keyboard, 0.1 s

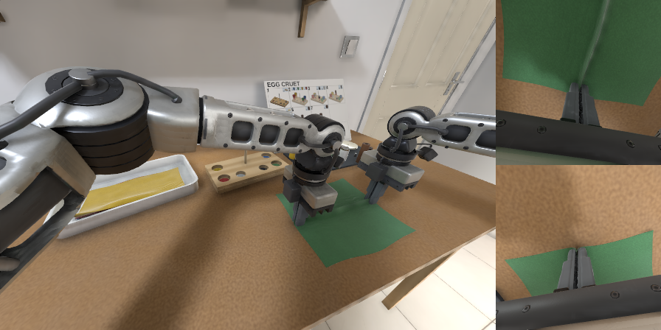R 337 312 337, 1 100 0, 32 0 -95, 2. L 120 312 266, 0 100 0, 31 0 -95, 2. Base. Head -7 31. Camera 325, 0 52 85, 100 0 0

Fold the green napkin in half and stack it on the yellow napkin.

R> z2
